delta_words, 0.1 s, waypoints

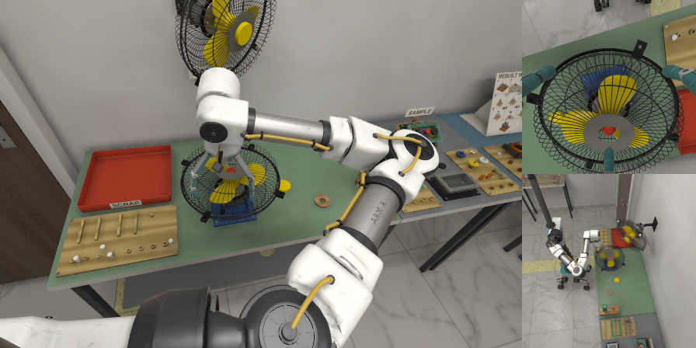R -63 558 501, 0 99 13, -85 -7 53, 158, tips 0 -85 199, 74 43 200, -74 43 200. Base. Camera 1601, 4 72 69, 100 -6 0

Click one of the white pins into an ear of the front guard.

R up 4 tipright 1 open 1t500500500i500500500m500500500 B500500500
